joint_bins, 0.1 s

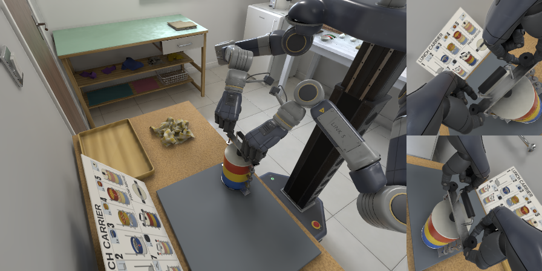R joints 55 68 -82 119 64 -72 16, 424 -107 209, 0 -1 -100, 73 69 0, 11, tips 15 26 124, 16 60 126, 6 44 67, -10 42 59, -22 41 54. L joints 21 62 -76 116 31 -102 62, 427 23 210, 1 5 -100, -98 20 0, 16, tips 15 -25 124, 15 -68 125, 6 -44 74, -10 -40 66, -22 -39 60. Torso joints 579. Base. Camera 782 318 707, -37 -62 -69, -87 49 2

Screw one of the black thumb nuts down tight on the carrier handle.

128 128 128 128 128 128 128 0 128 128 128 128 128 128 128 128 128 128 128 128 128 128 128 128 128 128 128 128 128 128 40 128 128 128 128 130 128 128 128 128 128 128 128 128 128 128 128 128 128 128
